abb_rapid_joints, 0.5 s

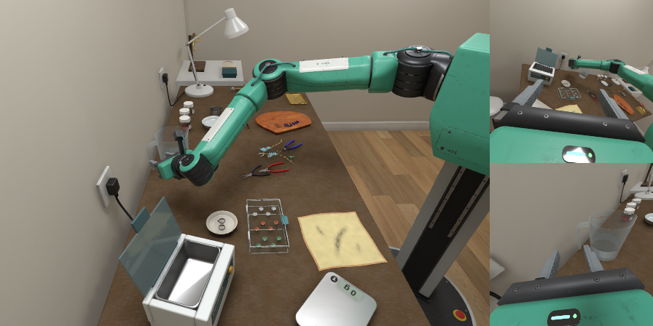R joints 75 61 -100 69 -157 92 114, 601 -760 948, -5 -94 -33, -100 3 4, 49. L joints 32 15 -15 137 -111 77 8, 456 22 1205, 31 -93 -19, -91 -35 22, 110. Torso joints 670. Camera 997 -51 1498, -61 -54 -59, -67 74 2
T_ROB_R: MoveAbsJ [74.9,61.5,-100.0,69.5,-156.7,91.7,114.5], vmax, fine, tool0;
T_ROB_R: g_MoveTo 48.9;
T_ROB_L: MoveAbsJ [32.3,15.0,-14.5,137.2,-110.7,77.2,8.4], vmax, fine, tool0;
T_ROB_L: g_MoveTo 110.0;
Set_torso [669.7];

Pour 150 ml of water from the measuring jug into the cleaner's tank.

T_ROB_R: MoveAbsJ [72.4,59.6,-105.1,61.9,-156.2,88.6,119.5], vmax, fine, tool0;
T_ROB_R: g_MoveTo 45.9;
T_ROB_L: MoveAbsJ [32.3,15.1,-14.5,137.2,-110.7,77.2,8.3], vmax, fine, tool0;
